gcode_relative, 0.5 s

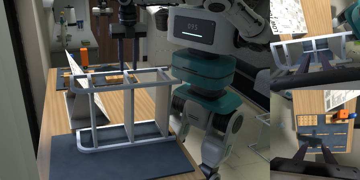R 59 -756 289, 0 0 -100, 79 -62 0, 58. L 436 -80 333, 1 0 -100, -88 48 -1, 40. Base. Camera 1042 621 675, -61 -67 -43, -74 68 0

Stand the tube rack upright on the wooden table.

T2 G91 G1 X-0.1 Y-0.3 Z-35.6 A0.3 B0.4 C0.0 S39.7
